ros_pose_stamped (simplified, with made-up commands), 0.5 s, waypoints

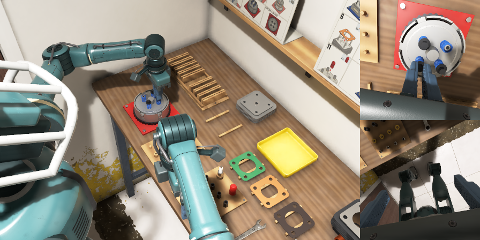R 349 -49 288, 0 0 -100, 0 -100 0, 110. L 439 444 100, 0 1 -100, -17 98 1, 9. Base. Camera 214 -482 1047, 21 63 -75, 95 -32 0
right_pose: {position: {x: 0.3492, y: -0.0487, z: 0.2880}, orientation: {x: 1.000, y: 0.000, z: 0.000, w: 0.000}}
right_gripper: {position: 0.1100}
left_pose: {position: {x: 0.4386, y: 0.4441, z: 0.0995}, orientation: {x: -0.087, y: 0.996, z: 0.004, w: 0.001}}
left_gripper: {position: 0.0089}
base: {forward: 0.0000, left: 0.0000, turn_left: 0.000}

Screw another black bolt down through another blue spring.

right_pose: {position: {x: 0.3489, y: -0.0488, z: 0.2888}, orientation: {x: 1.000, y: 0.000, z: 0.000, w: 0.000}}
left_pose: {position: {x: 0.4385, y: 0.4441, z: 0.1003}, orientation: {x: 0.478, y: 0.878, z: 0.003, w: -0.003}}
left_gripper: {position: 0.0000}
